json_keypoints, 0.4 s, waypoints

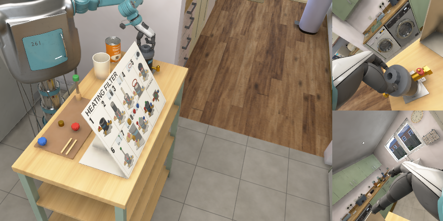R 415 -378 526, 66 75 -6, 75 -65 14, 96, tips 15 -12 123, 21 106 124, 4 106 125. L 382 432 160, 0 0 -100, -71 -70 0, 29, tips 15 -14 124, 16 -73 126, 7 -44 73. Base. Camera 1568 -367 1126, -55 45 -70, 57 82 8
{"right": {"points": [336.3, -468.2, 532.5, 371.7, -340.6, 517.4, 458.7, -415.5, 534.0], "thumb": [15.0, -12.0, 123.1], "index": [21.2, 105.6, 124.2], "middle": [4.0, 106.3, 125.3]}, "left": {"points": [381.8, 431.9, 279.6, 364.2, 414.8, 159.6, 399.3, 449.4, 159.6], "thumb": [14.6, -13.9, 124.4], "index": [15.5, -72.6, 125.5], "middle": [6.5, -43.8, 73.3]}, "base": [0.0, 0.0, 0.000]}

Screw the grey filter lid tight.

{"right": {"points": [335.9, -468.5, 532.5, 371.4, -340.8, 517.4, 458.4, -415.8, 534.1]}, "left": {"points": [382.9, 431.0, 279.4, 366.5, 426.2, 159.5, 397.8, 434.7, 159.3], "thumb": [19.5, -57.9, 110.3], "index": [21.8, -32.3, 107.4], "middle": [6.5, -43.8, 68.6]}}
